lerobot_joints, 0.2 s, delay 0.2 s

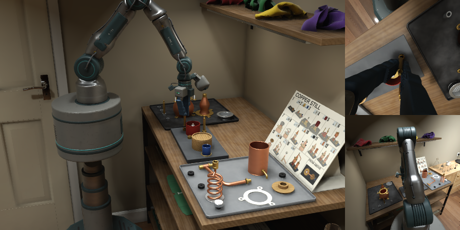R joints 18 33 120 0 27 30, 475 -145 113, 1 0 -100, 75 67 1, 10. Torso joints 272. Base. Camera -51 -1941 825, 23 90 -36, 97 -25 -2
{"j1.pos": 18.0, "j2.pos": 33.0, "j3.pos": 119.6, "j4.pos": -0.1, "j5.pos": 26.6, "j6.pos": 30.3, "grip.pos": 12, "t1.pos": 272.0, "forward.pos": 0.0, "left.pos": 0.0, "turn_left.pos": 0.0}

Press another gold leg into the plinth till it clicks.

{"j1.pos": 17.9, "j2.pos": 33.6, "j3.pos": 119.2, "j4.pos": 0.3, "j5.pos": 26.9, "j6.pos": 29.9, "grip.pos": 0, "t1.pos": 272.0, "forward.pos": 0.0, "left.pos": 0.0, "turn_left.pos": 0.0}
